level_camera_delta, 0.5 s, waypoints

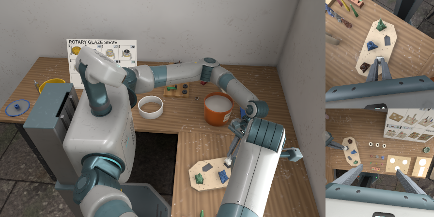R 190 698 328, 0 100 0, -14 0 -99, 128. L 274 1016 663, -28 94 -21, -61 0 79, 12. Base. Camera 1096, -3 72 69, 100 3 0

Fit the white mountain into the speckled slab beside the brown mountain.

R500500500 L499508499500501500497 B500500500
